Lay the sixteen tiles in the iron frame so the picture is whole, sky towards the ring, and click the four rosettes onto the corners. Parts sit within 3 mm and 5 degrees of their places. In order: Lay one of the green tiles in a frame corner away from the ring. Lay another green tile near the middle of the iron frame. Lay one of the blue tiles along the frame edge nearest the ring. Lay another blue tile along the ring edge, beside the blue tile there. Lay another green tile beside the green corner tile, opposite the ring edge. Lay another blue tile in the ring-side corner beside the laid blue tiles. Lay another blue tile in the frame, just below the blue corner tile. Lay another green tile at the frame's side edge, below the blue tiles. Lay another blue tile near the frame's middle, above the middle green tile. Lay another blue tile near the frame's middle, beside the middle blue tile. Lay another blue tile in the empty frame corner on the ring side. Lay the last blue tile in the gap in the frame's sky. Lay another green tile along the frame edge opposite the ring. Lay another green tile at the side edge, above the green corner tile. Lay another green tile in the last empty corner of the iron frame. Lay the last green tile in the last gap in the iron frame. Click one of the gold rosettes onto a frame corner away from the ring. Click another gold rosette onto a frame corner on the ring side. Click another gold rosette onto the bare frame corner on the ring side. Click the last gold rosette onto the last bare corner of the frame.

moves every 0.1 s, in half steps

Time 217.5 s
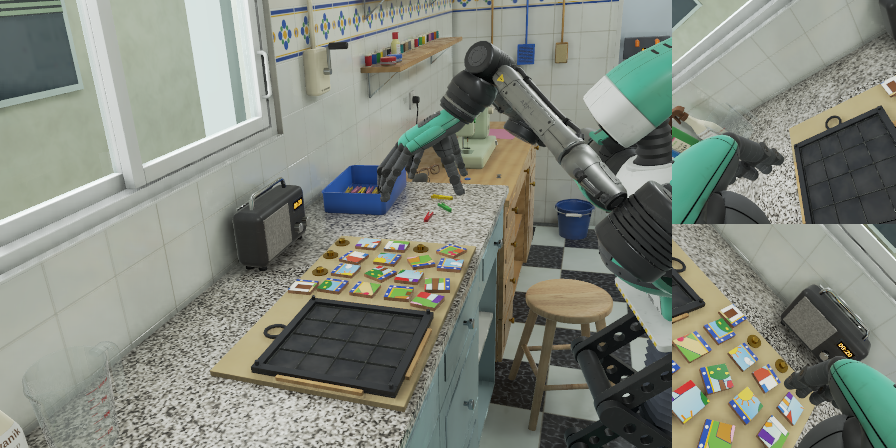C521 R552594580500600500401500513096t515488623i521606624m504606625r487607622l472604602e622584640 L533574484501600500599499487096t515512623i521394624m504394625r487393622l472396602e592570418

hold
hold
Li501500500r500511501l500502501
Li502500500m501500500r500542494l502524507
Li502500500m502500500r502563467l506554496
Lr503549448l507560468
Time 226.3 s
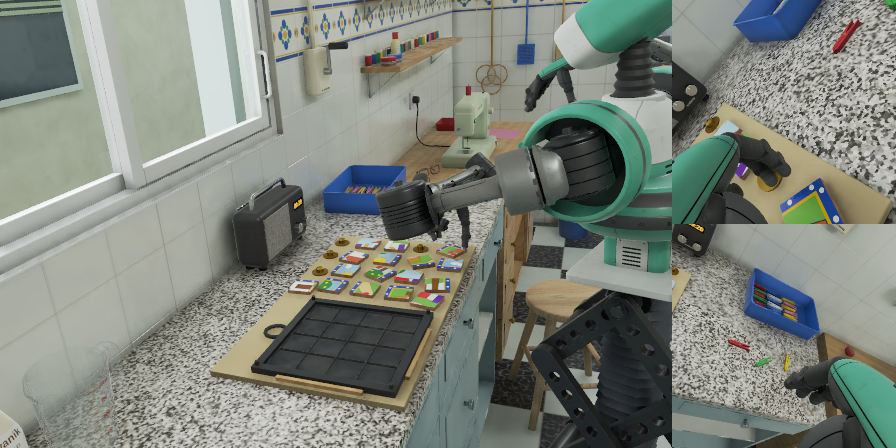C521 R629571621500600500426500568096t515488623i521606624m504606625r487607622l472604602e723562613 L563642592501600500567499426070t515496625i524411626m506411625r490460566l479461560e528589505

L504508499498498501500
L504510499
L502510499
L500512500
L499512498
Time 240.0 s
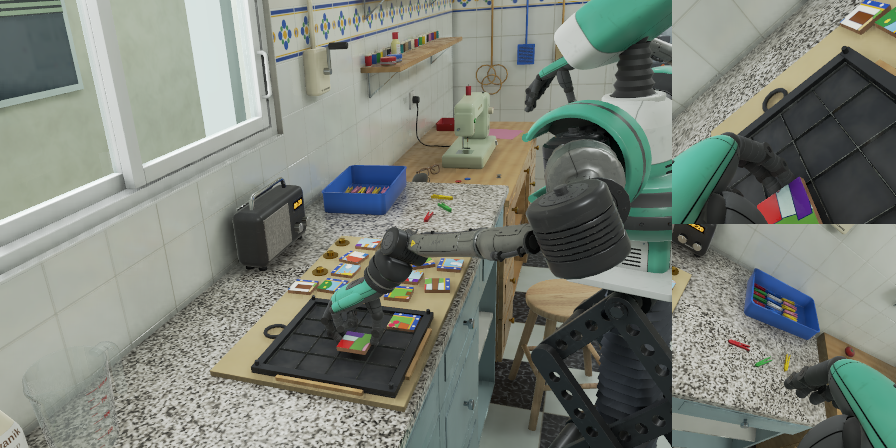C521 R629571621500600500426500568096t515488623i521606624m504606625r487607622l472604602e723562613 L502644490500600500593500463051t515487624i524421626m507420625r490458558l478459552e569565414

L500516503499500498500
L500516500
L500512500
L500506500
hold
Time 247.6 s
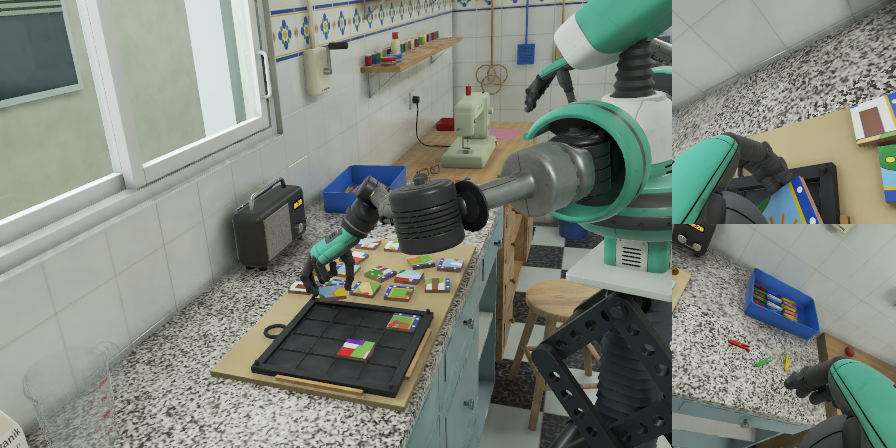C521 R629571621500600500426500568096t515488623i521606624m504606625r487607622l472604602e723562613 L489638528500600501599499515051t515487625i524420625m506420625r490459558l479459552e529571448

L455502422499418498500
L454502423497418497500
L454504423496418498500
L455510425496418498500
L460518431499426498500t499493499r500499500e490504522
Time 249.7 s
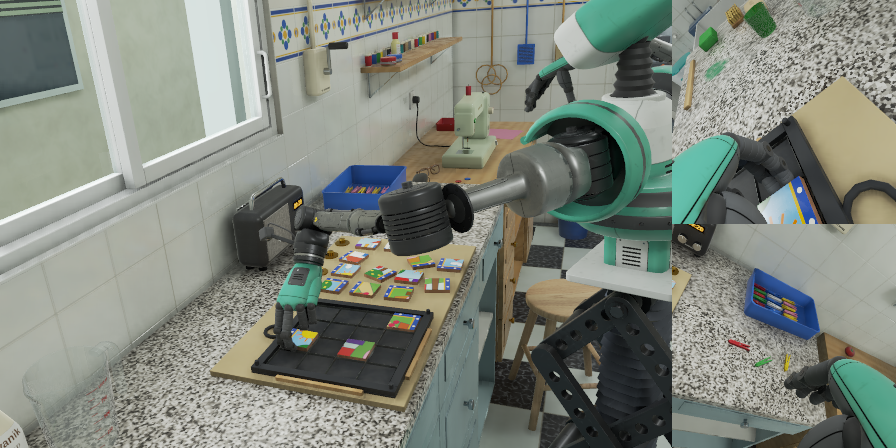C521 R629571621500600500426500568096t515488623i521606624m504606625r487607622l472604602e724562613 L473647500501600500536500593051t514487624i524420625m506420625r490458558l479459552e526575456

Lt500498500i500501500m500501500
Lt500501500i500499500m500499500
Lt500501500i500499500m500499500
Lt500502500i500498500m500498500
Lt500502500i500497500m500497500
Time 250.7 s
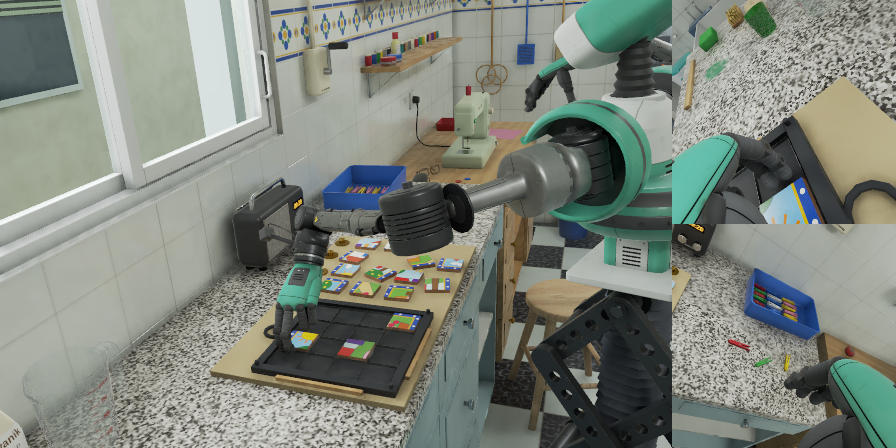C521 R629571621500600500426500568096t515488623i521606624m504606625r487607622l472604602e724562613 L473647499501600500536500593063t514492625i524414625m506414625r490460562l478460555e526575455

L500490500r500500502
L500480503500502500500r500500502
L505468514500508500500r500500502l500500502
L511462533500520500500
L520464559500536500500r500499501
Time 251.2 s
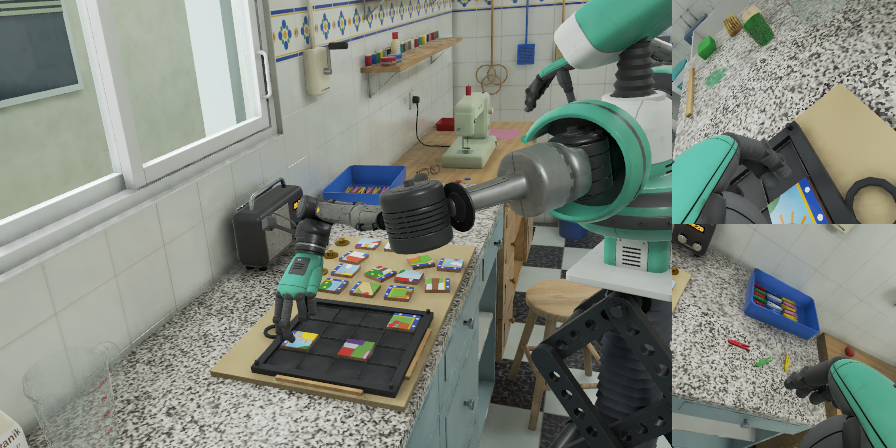C521 R629571621500600500426500568096t515488623i521606624m504606625r487607622l472604602e724562613 L473643501501600500540500592063t515492625i524414625m506414625r490461565l478460558e527573455

L527472583500550500500r500499501l501501502
L534484606500562500500e490494525
L538494619500570500500e486494536
L540500624500576500500
L543500625500576500500
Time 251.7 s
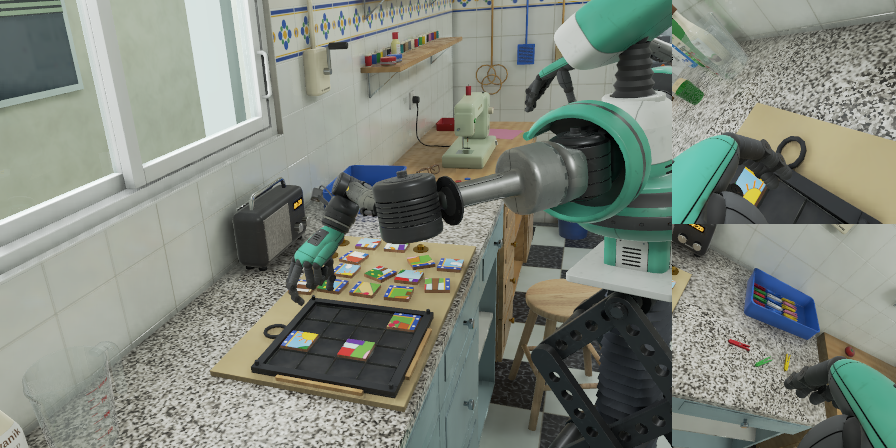C521 R629571621500600500426500568096t515488623i521606624m504606625r487607622l472604602e723562613 L481638526501600499580500561063t515492625i524414625m506414625r490460566l479461560e524572462

L543500625502576499500
L542500623502576499500
L542500623503576500500e491498548
L540502622503574500500e493496549
L537514611502568499500e495504549
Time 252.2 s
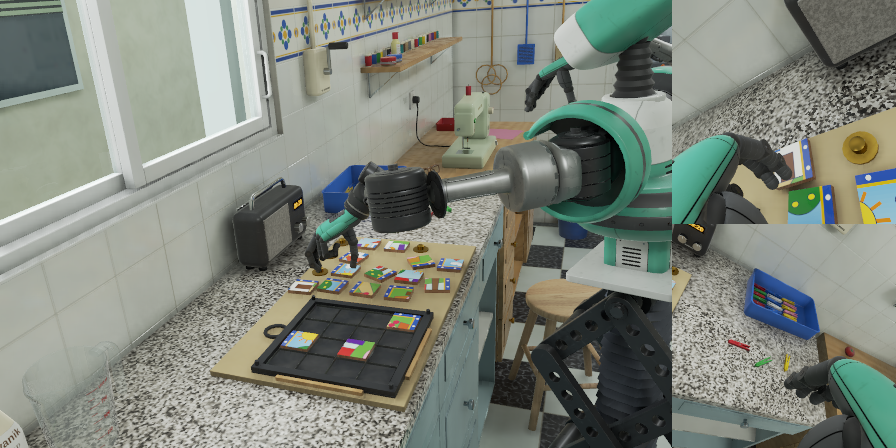C521 R629571621500600500426500568096t515488623i521606624m504606625r487607622l472604602e723562613 L492638558501600499600499497063t515492625i524414625m506414625r490460566l479461560e521573474

L532526597502558499500e497508545
L522526571503544500500e499510535
L514520546503528500500
L506510522503514500500
hold
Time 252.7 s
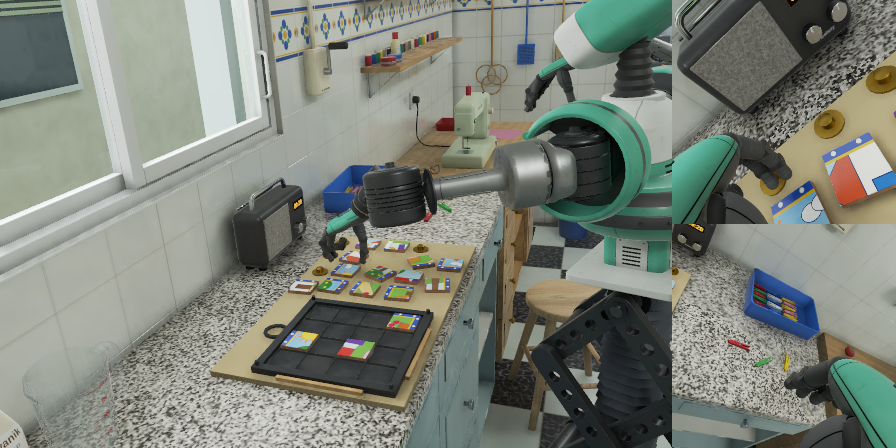C521 R629571621500600500426500568096t515488623i521606624m504606625r487607622l472604602e724562613 L499643577501600499591499458063t515492625i524414625m506414625r490460566l479461560e521575483

hold
hold
hold
hold
L500510500
L499520498500498500500
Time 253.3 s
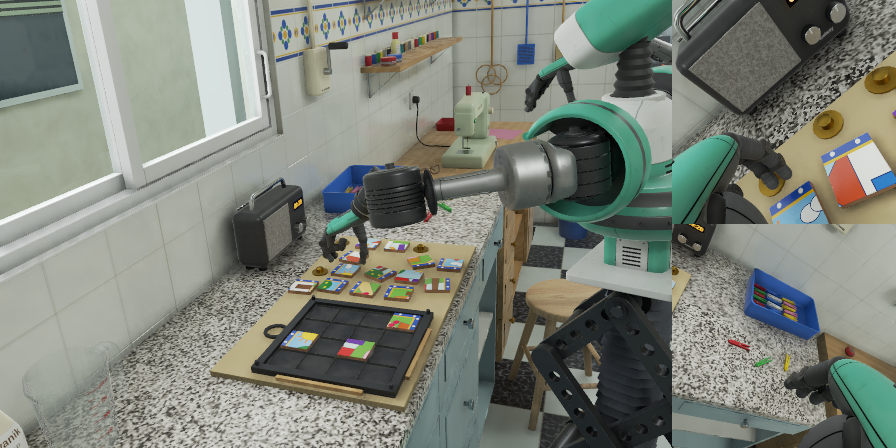C521 R629571621500600500426500568096t515488623i521606624m504606625r487607622l472604602e724562613 L499644577501600500590499457063t515492625i524414625m506414625r490460566l479461560e521575483

L499526498
L500524500
L500518500
L500512500
hold
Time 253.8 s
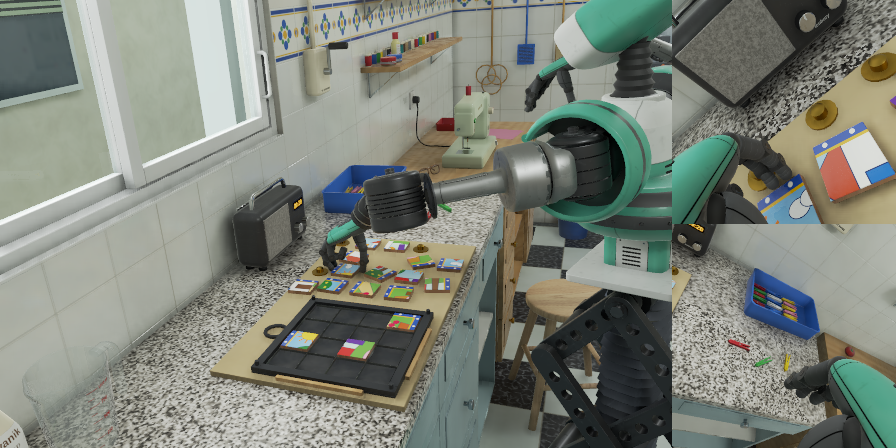C521 R629571621500600500426500568096t515488623i521606624m504606625r487607622l472604602e724562613 L498649577501600500591499458063t515492625i524414625m506414625r490460566l479461560e522577484

Lt500498500i500503500m500503500
L498502501t500496500i500505500m500505500
L496502501t500493500i500507500m500508500
Lt500490500m500510500
L500502500t500496500i500505500m500505500
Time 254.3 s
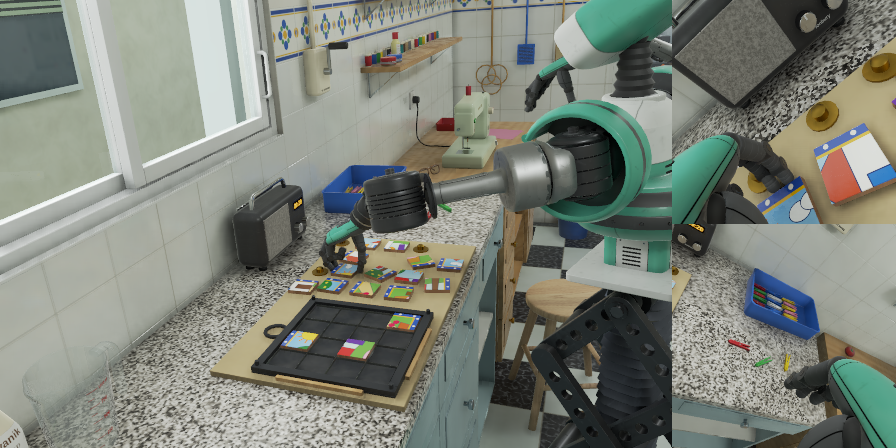C521 R629571621500600500426500568096t515488623i521606624m504606625r487607622l472604602e724562613 L498649577500600500591500458053t515487625i524420625m506419626r490460566l479461560e522577484

Lt500501500i500501500m500501500
Lt500497499i500502500m500502499r500500499l500499499
Lt501493499i499503500m500503499r500500497l500500497
L500500500l501500497
L500492500t501492500i500505500m500504500r500500497l501500497
L500480497r500500497l501499497
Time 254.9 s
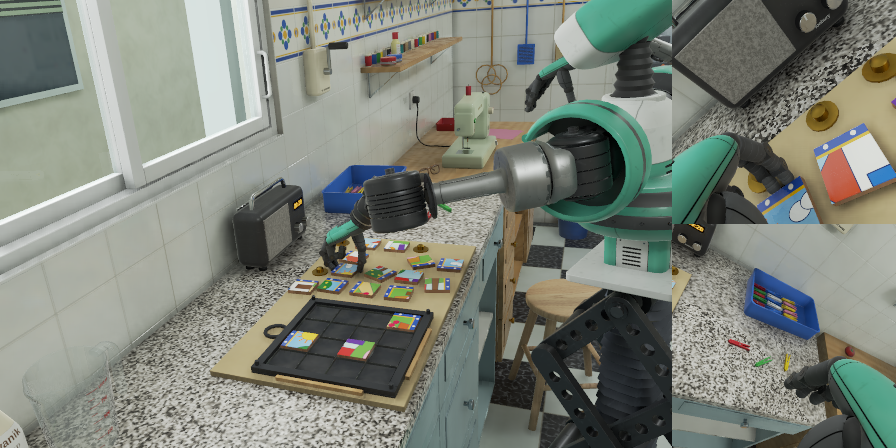C521 R629571621500600500426500568096t515488623i521606624m504606625r487607622l472604602e724562613 L498649577501600500591499458051t515487624i524421626m506420625r490460562l479461556e522577484

L495466486501500502500r500500497
L491456468504498502500t500493499m500504499r500500497l500500498
L484454439505498503500
L478458418505498503500r499499498l500499498e509476410
L471472395505498503500e520480392
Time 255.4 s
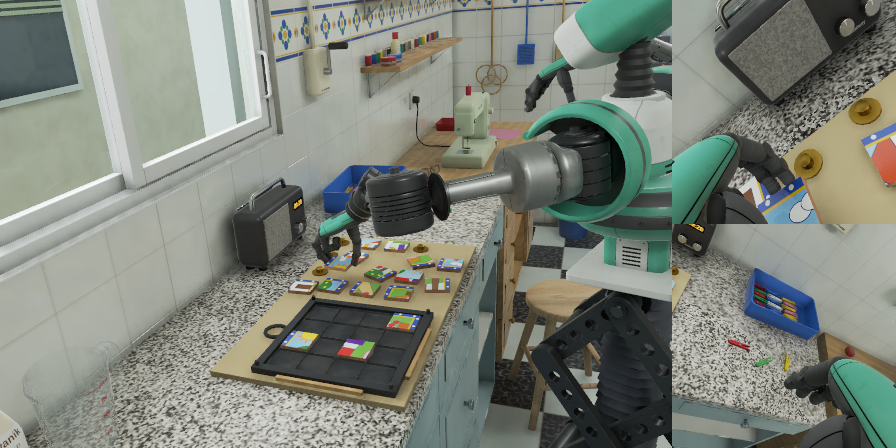C521 R629571621500600500426500568096t515488623i521606624m504606625r487607622l472604602e724562613 L494638564498600504591503459051t515487624i524421626m506421625r490459559l479460553e522573471

L469488383507496502500e531488384
L468498376r500499499e541492386
L468502376504498502500e549488393
L467500377505498503500
L468500379505496503500
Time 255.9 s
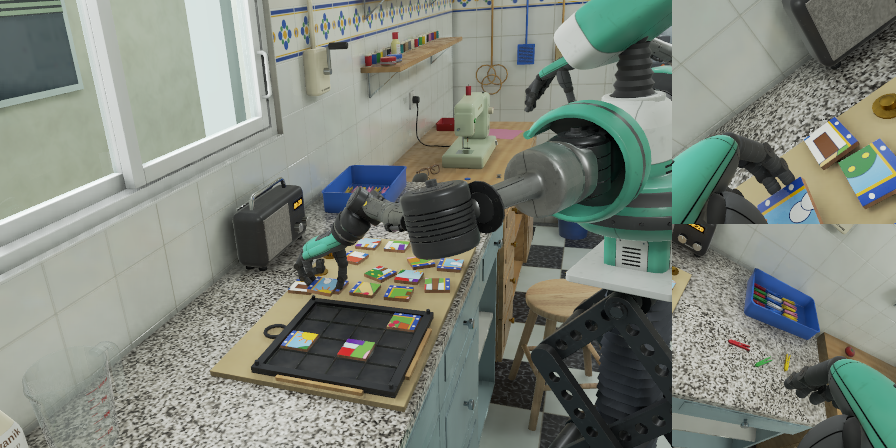C521 R629571621500600500426500568096t515488623i521606624m504606625r487607622l472604602e723562613 L485638533496600509592507462051t515487624i524421626m506421625r490458558l479459552e533570442

L472514389505496503500
L475524405
L480524429501498502500
L487516452
L494508478
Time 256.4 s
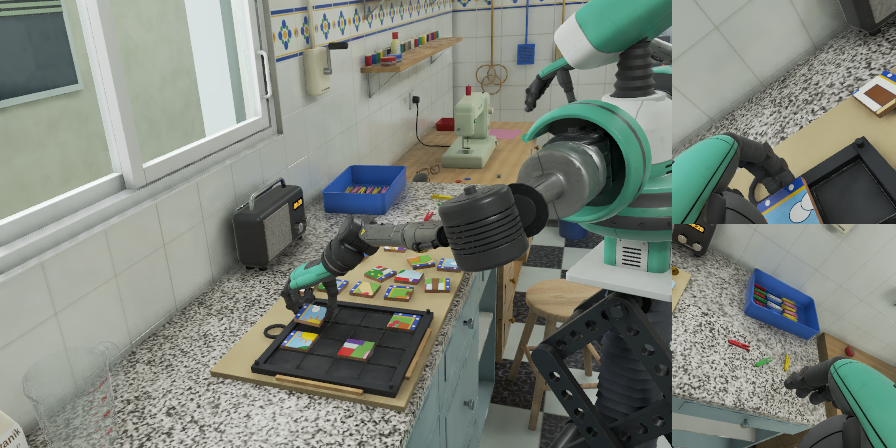C521 R629571621500600500426500568096t515488623i521606624m504606625r487607622l472604602e724562613 L480642514494599511593510464051t515487624i524421626m506421625r490458558l479459552e545569429

hold
L500500500
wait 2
L499506498503498500500
L497512500
L497516500501498502500
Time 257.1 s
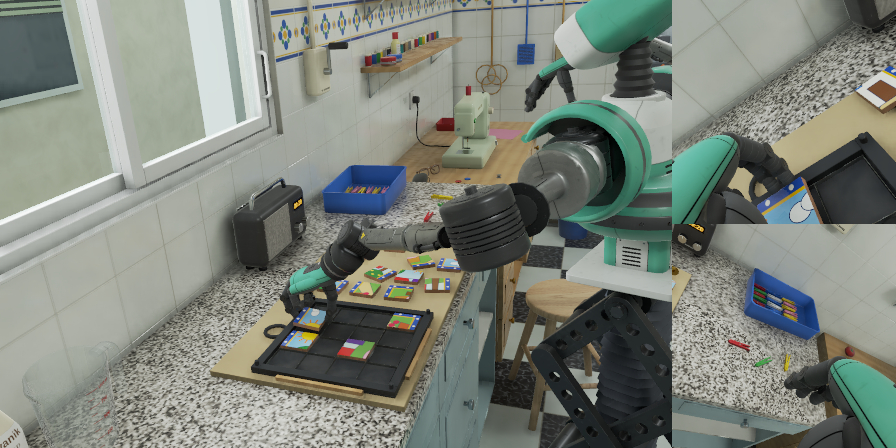C521 R629571621500600500426500568096t515488623i521606624m504606625r487607622l472604602e723562613 L480644513494599512593510464051t515487624i524421626m506421625r490458558l479459552e545569428

L500516500
L500512500
L500506500
hold
Lt501494500i499503500m500502500
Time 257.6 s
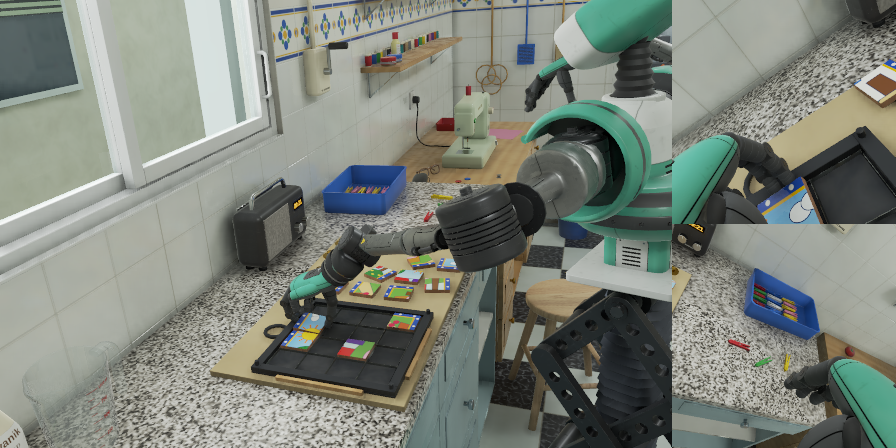C521 R629571621500600500426500568096t515488623i521606624m504606625r487607622l472604602e723562613 L480647513493599512593511465051t515487624i524421626m506421625r490458558l479459552e544569429

Lt500498500i500501500m500501500
Lt500501500i500499500m500499500
Lt500501500i500499500m500499500
Lt500502500i500498500m500498500
Lt500502500i500497500m500497500
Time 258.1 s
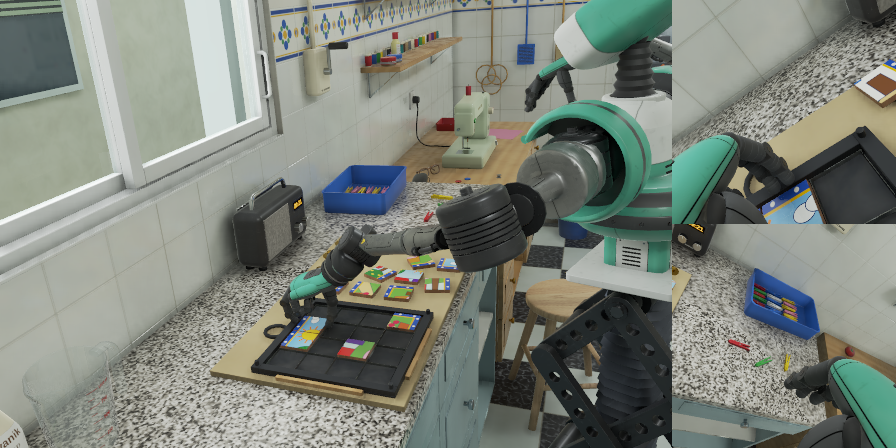C521 R629571621500600500426500568096t515488623i521606624m504606625r487607622l472604602e723562613 L480647513493599512593511465055t515489624i524420626m506419625r490458558l479459552e544569429

Lt500504500i500494500m500495500r500500502l500500502
Lt500503500r500502503l500502503
Lr500501506l500501505
hold
Lr500499503l500500504
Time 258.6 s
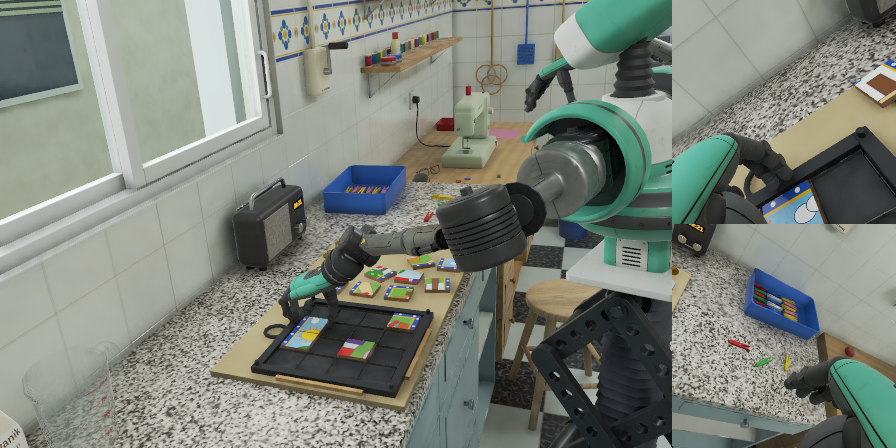C521 R629571621500600500426500568096t515488623i521606624m504606625r487607622l472604602e723562613 L480647513493599512593511465063t515493624i524414626m506415625r490460563l478461557e544569429

L500490500r500500502l500500502
L503480503r500500502
L510468515497500497500l501500501
L524462530493502495500
L542466557490504495500t500499500
